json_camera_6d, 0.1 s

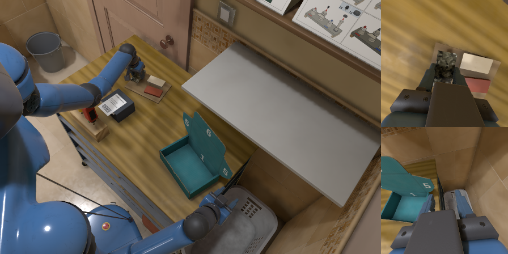R 132 247 1042, 52 -19 83, 73 60 -32, 52. L -276 -276 1545, 4 29 96, 92 36 -15, 44. Base. Camera 1241, 7 -52 -85
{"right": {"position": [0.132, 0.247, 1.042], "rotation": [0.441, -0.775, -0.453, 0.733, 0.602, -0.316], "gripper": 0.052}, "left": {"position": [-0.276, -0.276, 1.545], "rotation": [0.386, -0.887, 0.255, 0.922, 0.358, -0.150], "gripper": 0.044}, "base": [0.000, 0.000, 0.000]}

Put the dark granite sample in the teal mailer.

{"right": {"position": [0.132, 0.248, 1.041], "rotation": [0.441, -0.774, -0.454, 0.733, 0.603, -0.315], "gripper": 0.052}, "left": {"position": [-0.240, -0.262, 1.516], "rotation": [0.436, -0.870, 0.229, 0.897, 0.400, -0.188], "gripper": 0.036}, "base": [0.000, 0.000, 0.000]}
